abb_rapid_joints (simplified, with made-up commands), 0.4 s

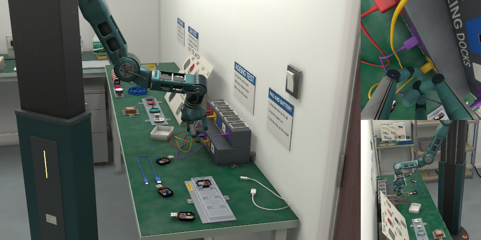R joints 60 18 64 28 -94 47, 325 -331 51, 10 -24 -97, -37 -91 19, 7, tips 0 -7 147, -18 -11 98, -6 3 147. Torso joints 836. Base. Camera -1230 -1051 775, 83 43 -35, 46 -89 1
MoveAbsJ [59.9,18.2,64.1,28.0,-94.3,46.5], v10, fine, tool0;
g_MoveTo 6.9;
Set_thumb [0.0,-7.1,147.1];
Set_index [-18.4,-10.6,98.5];
Set_middle [-6.0,3.5,147.4];
Set_torso [835.6];
Set_base [0.0,0.0,0.0];

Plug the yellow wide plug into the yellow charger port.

MoveAbsJ [59.6,20.7,60.4,28.2,-92.6,45.9], v40, fine, tool0;
g_MoveTo 7.7;
Set_thumb [0.0,4.3,139.3];
Set_index [-18.6,-10.8,99.2];
Set_middle [9.1,-5.6,135.4];
